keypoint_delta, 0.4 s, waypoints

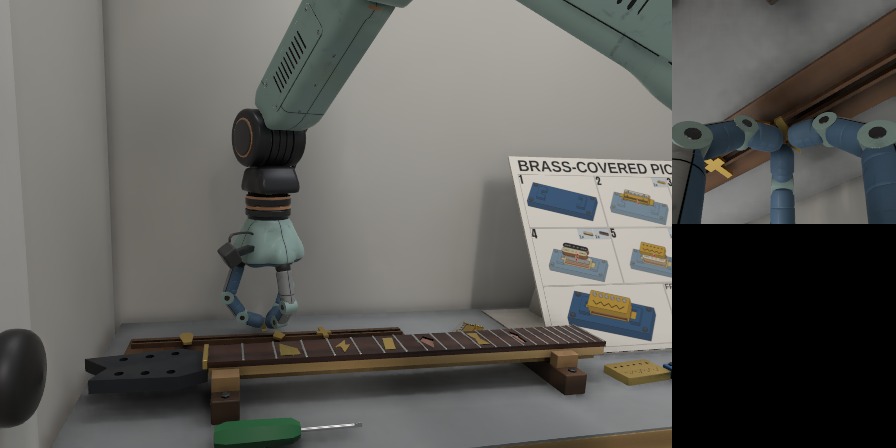R -85 248 655, 1 100 0, -61 0 79, 6, tips 0 -10 132, 11 6 134, -10 4 133. Base. Camera 1157, 1 16 99, 100 -3 0

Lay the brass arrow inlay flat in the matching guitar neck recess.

R622444474496500506502500496t500500500i496499498m503499499
